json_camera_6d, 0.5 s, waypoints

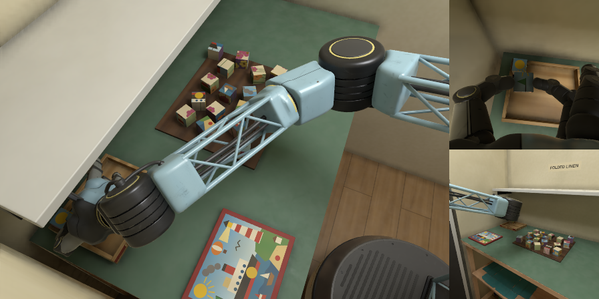R -310 135 665, -66 17 73, 35 -80 50, 32, tips 0 -29 158, 30 114 166, 0 26 160, -30 110 168. Camera 738, 1 -54 -84
{"arm": {"position": [-0.310, 0.135, 0.665], "rotation": [-0.664, -0.582, -0.469, 0.345, -0.796, 0.498], "gripper": 0.032, "thumb": [0.000, -0.029, 0.158], "index": [0.030, 0.114, 0.166], "middle": [0.000, 0.026, 0.160], "ring": [-0.030, 0.110, 0.168]}}

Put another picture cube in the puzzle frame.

{"arm": {"position": [-0.325, 0.138, 0.663], "rotation": [-0.639, -0.622, -0.452, 0.414, -0.774, 0.479], "gripper": 0.017, "thumb": [0.000, -0.028, 0.157], "index": [0.030, 0.114, 0.166], "middle": [0.000, 0.024, 0.158], "ring": [-0.030, 0.111, 0.168]}}
